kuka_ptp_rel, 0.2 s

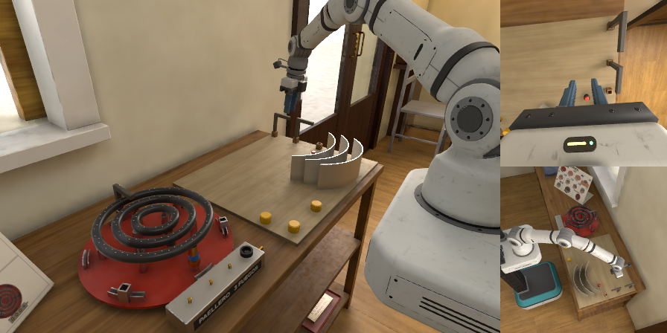R joints 37 61 56 5 57 -37, 656 -433 185, 12 0 -99, -4 -100 0, 29. Torso joints 576. Base. Camera 96 593 535, 52 -72 -46, -81 -59 0

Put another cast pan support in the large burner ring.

PTP_REL {A1 3.41, A2 5.04, A3 -10.57, A4 0.37, A5 5.52, A6 -3.14}
